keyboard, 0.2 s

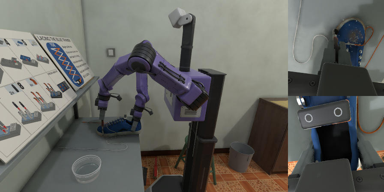R -64 523 929, -29 96 -4, -11 0 99, 72. L -242 412 832, -17 98 9, -11 -11 99, 9. Base. Camera 567, 1 31 95, 100 -2 0

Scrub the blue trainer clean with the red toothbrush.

R> x10 L> a9 w5 k2 e13 j3 x9
